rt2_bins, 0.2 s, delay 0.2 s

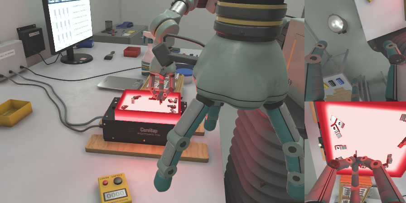R 476 -158 150, 0 0 -100, 88 -48 0, 1, tips 0 -8 146, 7 6 146, -8 5 146. L 399 390 326, 0 0 -100, 0 -100 0, 142, tips 0 82 147, 71 -41 147, -71 -41 147. Base. Camera 477 626 517, 4 -89 -45, -100 -5 2

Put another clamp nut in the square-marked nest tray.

0 129 128 131 128 128 128 255 128 128 128 128 128 128 128 128 128 128 128 128 128 128 128 0 128 128 128 128 128 128 128 128 128 128 128 128
